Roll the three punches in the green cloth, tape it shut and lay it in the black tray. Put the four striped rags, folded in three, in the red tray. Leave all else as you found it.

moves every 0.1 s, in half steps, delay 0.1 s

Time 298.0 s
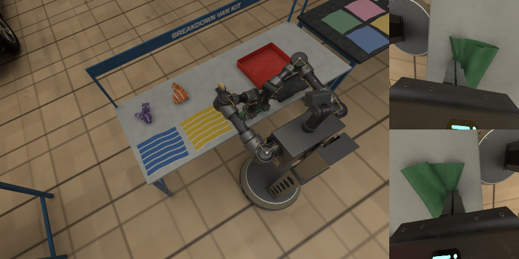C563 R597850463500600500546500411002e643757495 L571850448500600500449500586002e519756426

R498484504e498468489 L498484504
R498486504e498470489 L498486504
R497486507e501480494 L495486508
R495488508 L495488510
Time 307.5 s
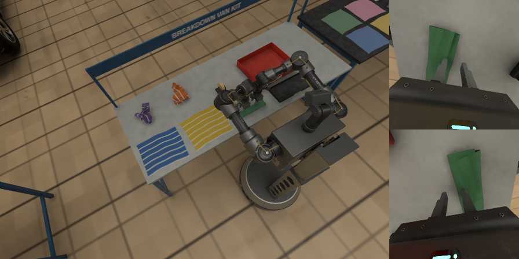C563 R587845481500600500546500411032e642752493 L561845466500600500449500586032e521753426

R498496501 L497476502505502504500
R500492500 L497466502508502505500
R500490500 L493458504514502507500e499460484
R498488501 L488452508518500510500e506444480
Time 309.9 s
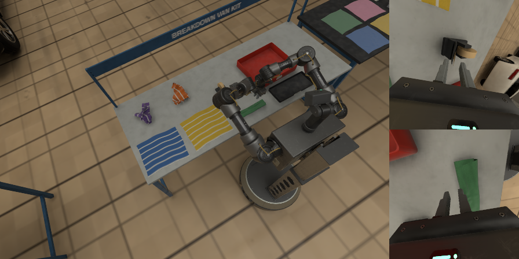C563 R589833485499600500549501413020e648743492 L539818489470579553461439569026e519735417

L495514510
L495512508
L495512508
L495512508499500498500
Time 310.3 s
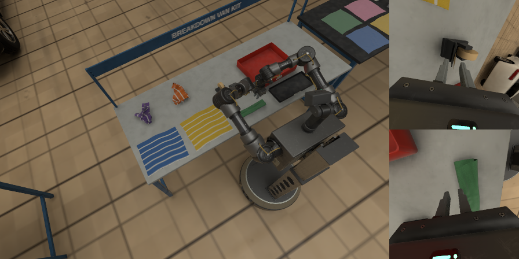C563 R590833485499600500549501413020e648743492 L538821491470579553461439569026e519737418

L497510507
hold
hold
L500500500
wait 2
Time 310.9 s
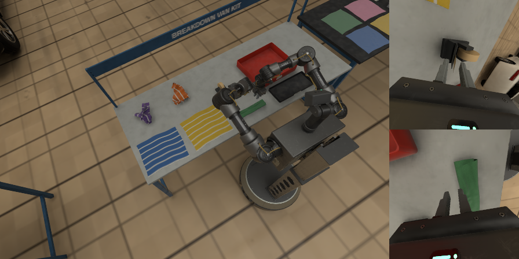C563 R590833485499600500549501413020e648743492 L537823492470579553461439569026e519739419

L500500500500500500474
hold
hold
hold
hold
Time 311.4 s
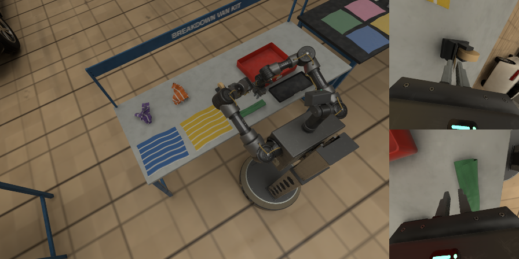C563 R589833485499600500549501413020e648743492 L537823493470579553461439569004e519739419

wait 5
L500498500
L498496501496500498500
L498496504491500497500
L498496504490500495500
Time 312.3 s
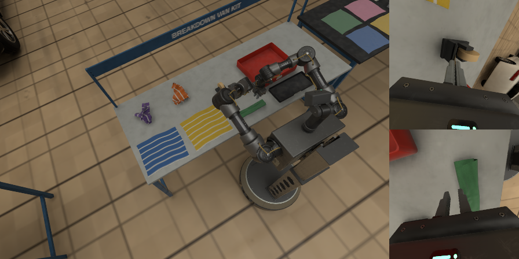C563 R589833485499600500549501413020e648743492 L537823493471580552460440570002e519739419

L498494504488500493500
L496494505487500494500
L496496505487498494500
L496496505488498493500
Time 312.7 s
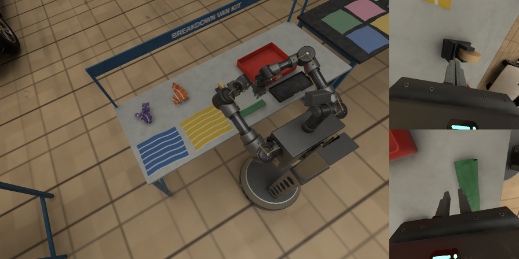C563 R589833485499600500549501413020e648743492 L536822494474586545458448575002e519739419

R502498499 L497496507487500491500
L496496505486500493500
L496496505486500493500
L496496505486500493500
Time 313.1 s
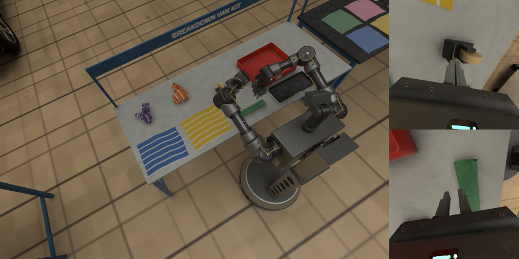C563 R590832485499600500549501413020e648743492 L536821495479591537455458579002e521739420

L496496505488500493500
L496496505490500495500
L495496508490500495500
L495498508490500495500
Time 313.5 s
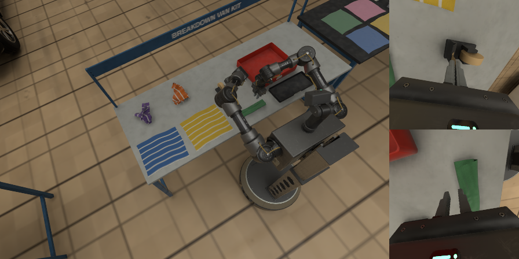C563 R590832485499600500549501413020e648743492 L535821497484594528453467582002e523740422

L497498507490500495500
L498496504492500495500
L498494504495500496500
L496490505496500498500
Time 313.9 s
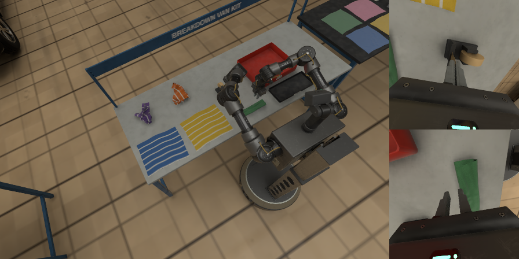C563 R590832485499600500549501413020e648743492 L534820498487597522452475584002e526741425

L498488504
L499486503497500499500
L499486503
R500500500 L498486501
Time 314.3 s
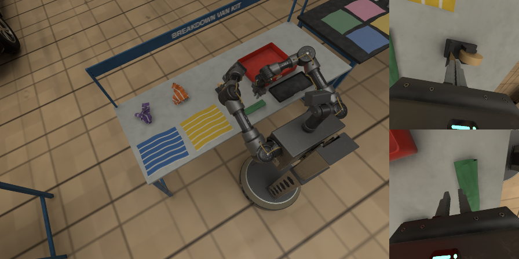C563 R590832485499600500549501413020e648743492 L533818499489597519452478585002e528740426

L500486500
L500486500
L502486499
L502488499501500502500
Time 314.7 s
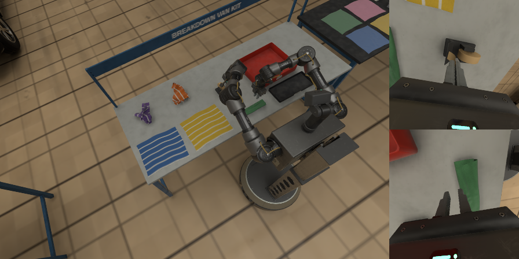C563 R590832485499600500549501413020e648743492 L533816499489598519452478585002e530739426

L500488500
L500488500503500501500
L500490500503500501500
L499494498
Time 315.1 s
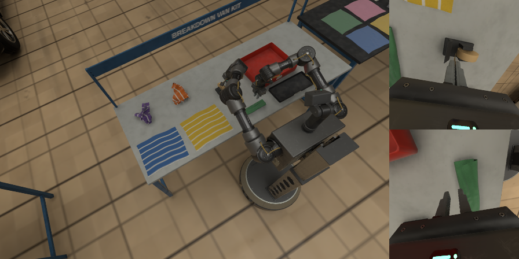C563 R590833485499600500549501413020e648743492 L533813499488597520452476585002e530738425

hold
hold
hold
B497500500
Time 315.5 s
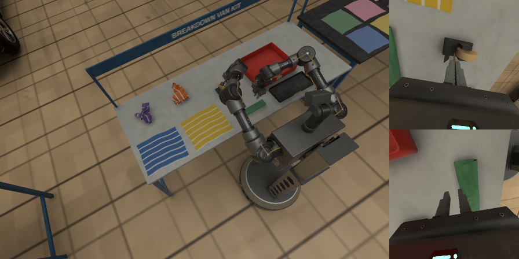C563 R590832485499600500549501413020e648743492 L533812499488597521452476584002e529737425

B486500500
B471500500
B457500500
B448500500
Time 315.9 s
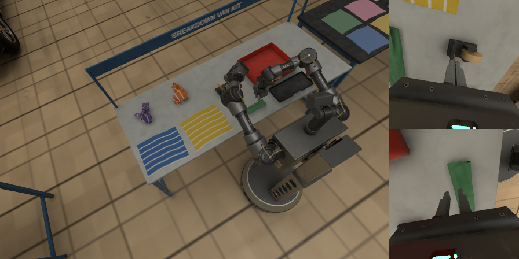C563 R593833479500600499549500413020e651743487 L536814493488597520452477585002e532737419

L506492491 B444500500
B445500500
B455500500
B466500500
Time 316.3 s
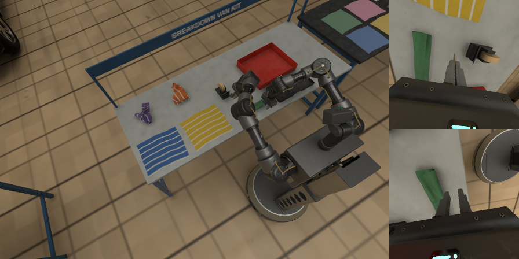C563 R605832457499600501549501413020e661743468 L548812472488597521452475584002e543737400

B483500500
hold
hold
hold
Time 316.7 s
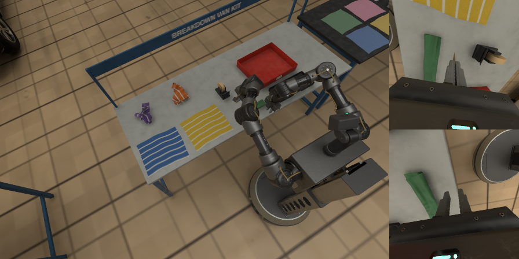C563 R608832452499600500549501413020e666743460 L551812466488597521452475584002e547737392

hold
hold
hold
hold
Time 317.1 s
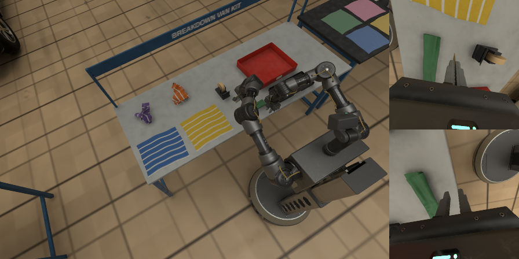C563 R608832452499600500549501413020e666743460 L551812466488597521452476584002e547737392

R496498517 L503504498504500502500
R495494532 L510504493508500505500
R493488548 L517504489514500507500
R490488559 L520506490517500508500
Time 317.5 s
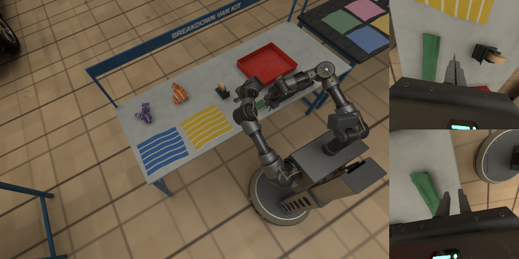C563 R607832456499600500549500413020e666743460 L552813466485596525453471583002e546737391

R487488565 L523510488518500510500
R483490563 L524512489518500510500
R482494557 L527512490518500510500
R479496552 L527512490518500510500
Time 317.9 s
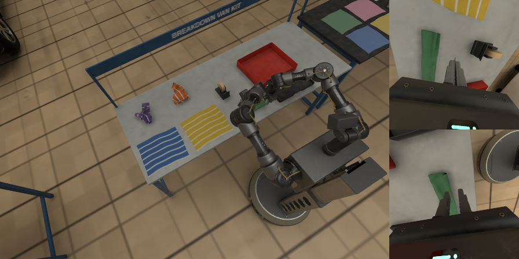C563 R604829469499600500549500413020e664743459 L557815464479590537455457578002e542736388

R477498548501500497500 L526514488517502508500
R474500548 L528516489518502510500
R471502547 L527518490516500511500
R471502547 L530518490516500511500
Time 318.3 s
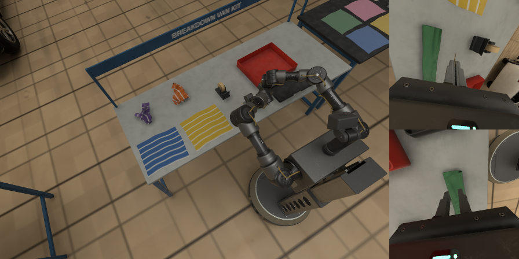C563 R598829480501600500549499413020e655745455 L563818461473583549459444572002e542737388

R474504545 L530516495518500510500
R474504541501500502500 L530518495518500510500
R477504534e454530473 L529520498515500509500
R480502527e458528472 L531520499514500507500e548506526
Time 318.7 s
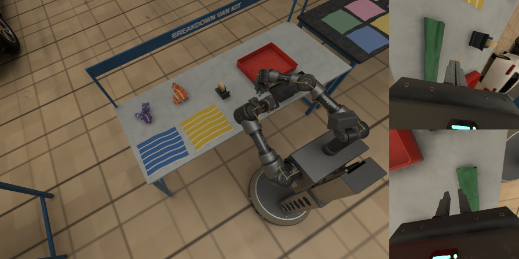C563 R593830488500600499549499413020e644752449 L569822460467574559464433565002e547738393

R487502520 L534522502514500507500e562500526
R490504511 L535522503514500507500e575498528
R494504506 L535522506513500509500
R495502503 L533520507513500509500
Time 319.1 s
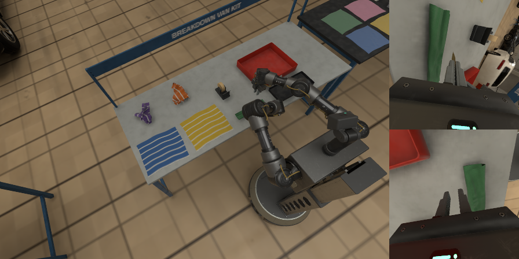C563 R590830492500600500549500413020e637757445 L576827461463566566468425557002e559739398

R495504503 L529522508512500507500
R494506502 L525522510510500505500
R496506500 L522518512
R497504499 L519516511504500502500
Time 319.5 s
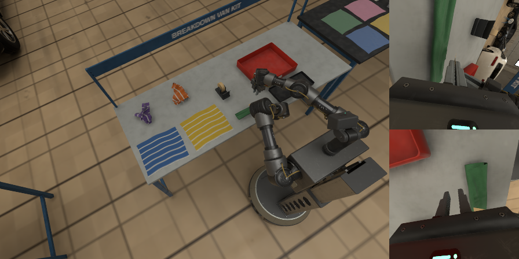C563 R589831493500600500549500413020e635759444 L582831463460559570471419552002e570744403

R496504498 L514514507
L509510503
L506504501501500502500
hold
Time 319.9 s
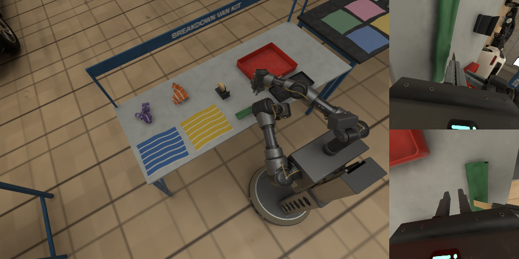C563 R589832492500600500549500413020e635760444 L585834464460558571472419551002e574748406

L500500500
hold
L498500501
L498502504
L497506507
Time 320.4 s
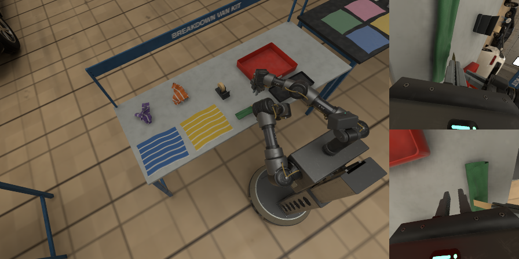C563 R589832492500600500549500413020e635760444 L585834465460558571472418550002e575748406

L494508509502498499500
L490510511
L492510510
L497510507
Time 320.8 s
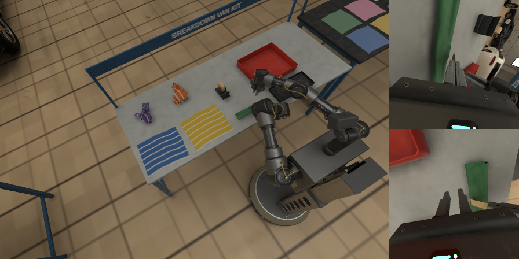C563 R589832492500600500549500413020e635760444 L584835466459557571471418550002e574750406

L499512503
L499512503
L499512503
L499510503
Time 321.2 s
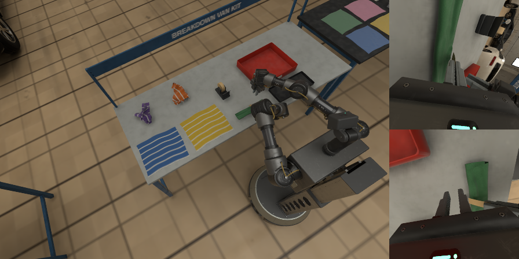C563 R589832492500600500549500413020e635760444 L583838467459557571471418550002e573752407

L498510501e506502501
L500508500
L501508497503500501500
L502508496
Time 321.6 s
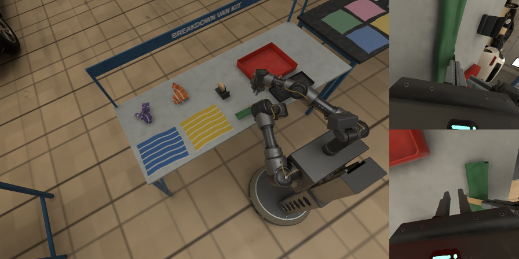C563 R589832492500600500549500413020e635760444 L583840468459557571471418550002e574753407

L502508496503500501500
L502508496
L502506496502500503500
L502506496
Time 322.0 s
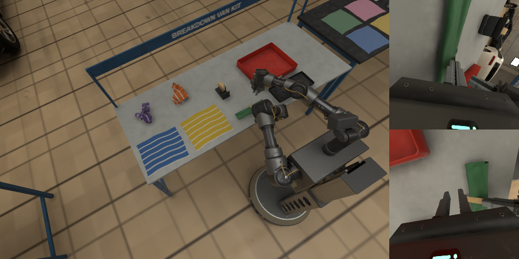C563 R589832492500600500549500413020e635760444 L583842467459556572471417548002e575755408

L502504496504500502500
L501504497
L501504497503500501500
hold
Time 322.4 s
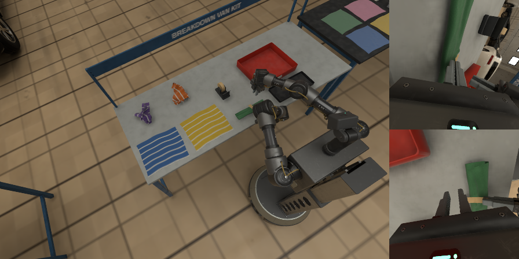C563 R589832492500600500549500413020e635760444 L584843466458554573473416547002e577757408

hold
L500500500501500502500
hold
hold
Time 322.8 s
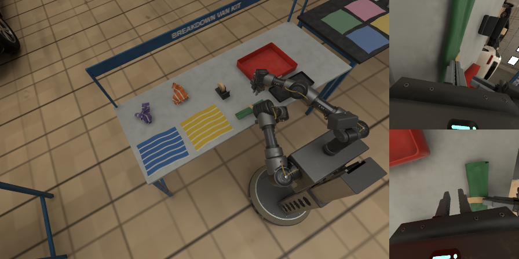C563 R589832492500600500549500413020e635760444 L584843466458553573473415546002e577757409

R496502493
R489506486
R483510478
R480512473
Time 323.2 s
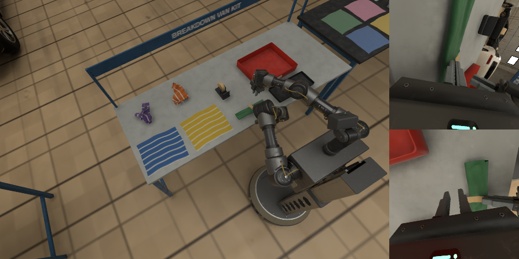C563 R588833491500600500549500413020e634760443 L584843466458553574473415546002e578757409

R479512471
R480512473
R482512471
R483512470
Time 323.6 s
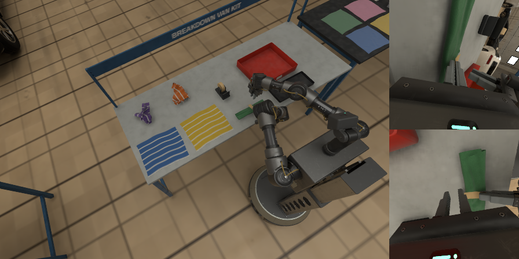C563 R583835485500600500549500413020e632761441 L584843466458553574473415546002e578757409

R486512471
R486512471
R488514474
R491514479
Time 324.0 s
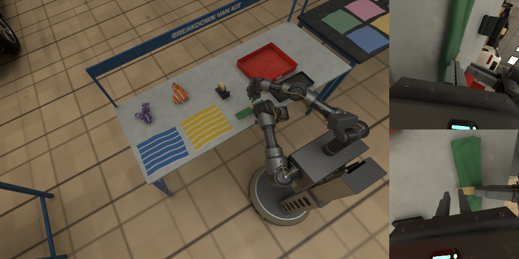C563 R580838479500600500549500413020e632761440 L584843466458553574473415546002e578757409

R494512487
R497512492
R500514496
R501514497
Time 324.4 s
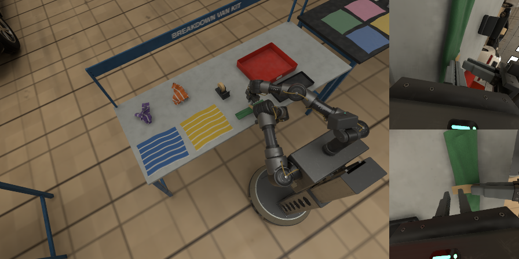C563 R579841476500600500549500413020e631762440 L584843466458553574473415546002e578757409

R499514498
R499514498
R500512500
R500508500
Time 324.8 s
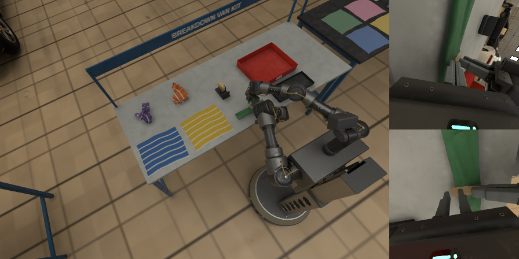C563 R579844476500600500549500413020e631763441 L584843466458553574473415546002e578757409

R500504500
hold
hold
hold
R500504500
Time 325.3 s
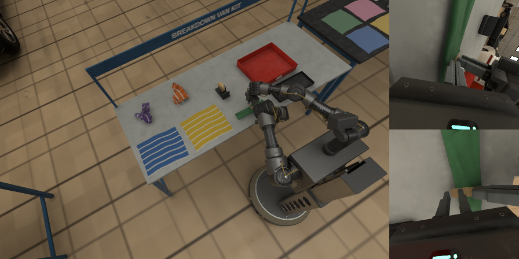C563 R579845476500600500549500413020e631764441 L584843466458553574473415546002e578757409

R500508500
R500510500
R500510500
R500512500
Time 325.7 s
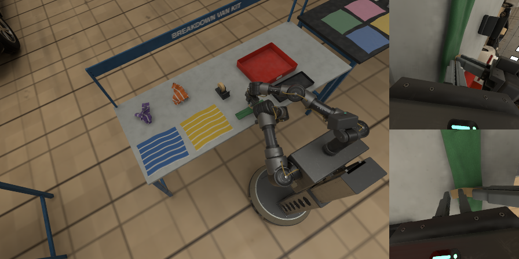C563 R579846476500600500549500413020e631765441 L584843466458553574473415546002e578757409

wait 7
R500510500
hold
hold
L501498502500500500512
L499496503
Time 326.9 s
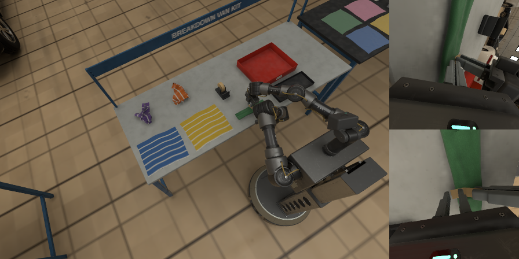C563 R579846475500600500549500413020e631765441 L584843466458553574473415546002e578757409

L498494504
L498494504
hold
hold
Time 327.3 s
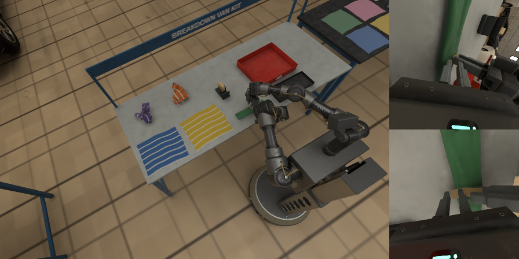C563 R579846475500600500549500413020e631765441 L583842467458553574474415546014e577757408

hold
L502500499
L502500496
L503500493
L505498492
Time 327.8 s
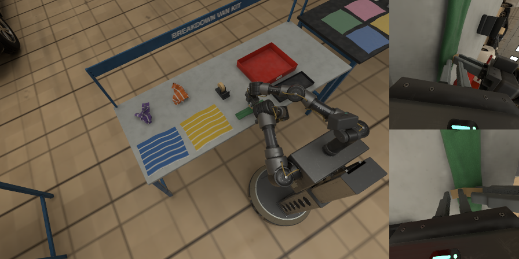C563 R579846475500600500549500413020e631765441 L584842466458553574474415546014e577756408

L506498491
L506498491
L505498492
L505498492
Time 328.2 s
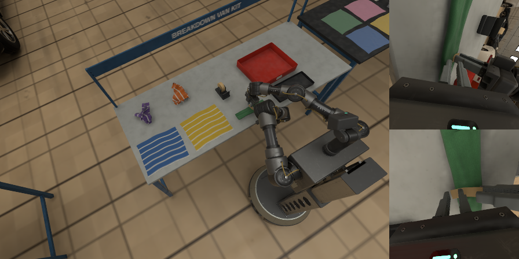C563 R579846475500600500549500413020e631765441 L585842464458553574474415546014e578756408

L505500492
L505500492
L505500492
L505498492
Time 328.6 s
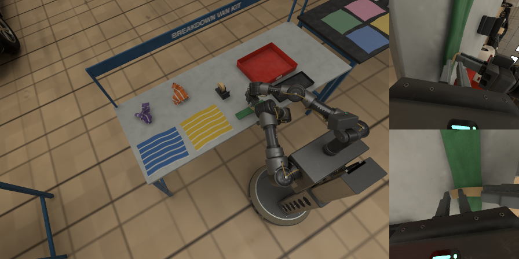C563 R579846475500600500549500413020e631765441 L586841463458553574474415546014e580756409

L503498493
L501500494
hold
hold
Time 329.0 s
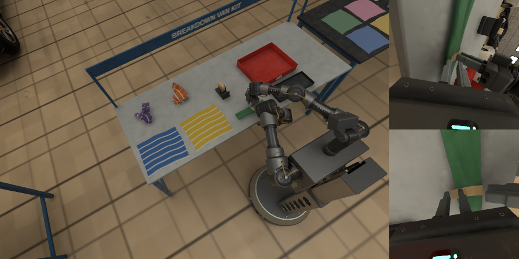C563 R579846475500600500549500413020e631765441 L587841461458553574473415546014e581755409

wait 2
L501498494499500498515
L503496486496500498500
L500490478493500497500e505466492
L496486472491502497500e503450486
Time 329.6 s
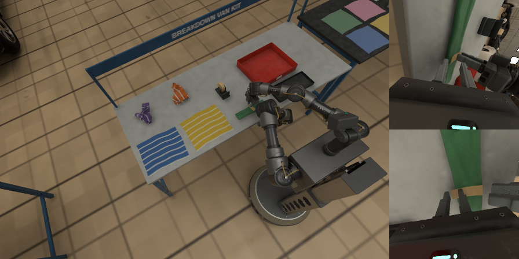C563 R579846476500600500549500413020e631765441 L587840459459555573473416547029e580755408

L484480472486500493500e475446480
L474476474482500490500
L462468474478500488500
L454462473474500486500
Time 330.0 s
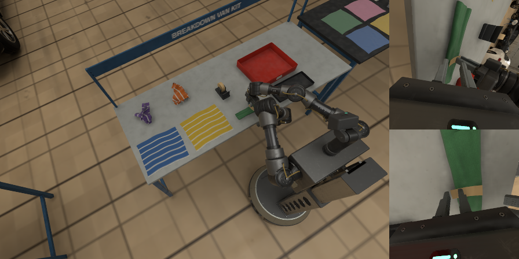C563 R579846476500600500549500413020e631765441 L583836453462564567469423556029e576744405

L449458469473500484500
L445458466474500486500
L445460466473500484500
L446466468473500484500
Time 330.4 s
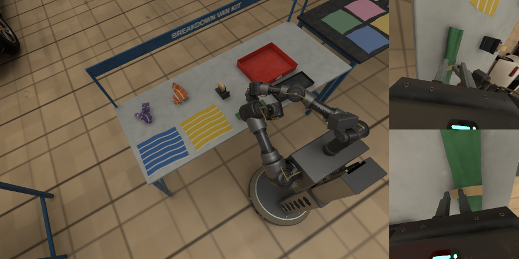C563 R579846475500600500549500413020e631765441 L573827446469579553461438569029e554734393

L443472475473500484500
L439476480471500485500
L434476486470500483500
L436478489473500484500
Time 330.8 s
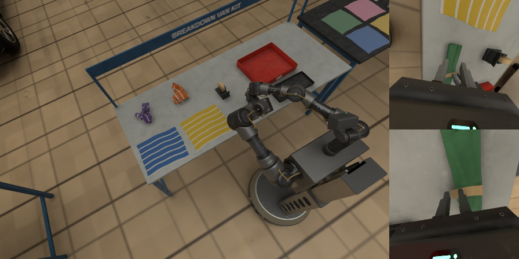C563 R579846475500600500549500413020e631765441 L561821440479591537456458579029e537730380

L445484492478500488500
L459490495483500492500
L478496500
hold
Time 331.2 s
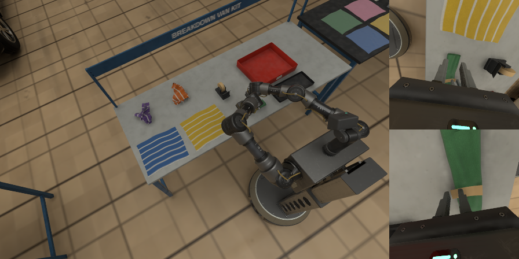C563 R579846475500600500549500413020e631765441 L551817439487597523453474584029e529730374

L498502501500498500500
hold
R500502500
hold
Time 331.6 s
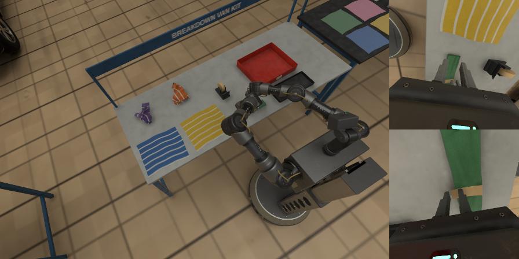C563 R579846475500600500549500413020e631765441 L550818439487597523452474584029e529731374

R498500501
R500496500
R501492497
R506492491
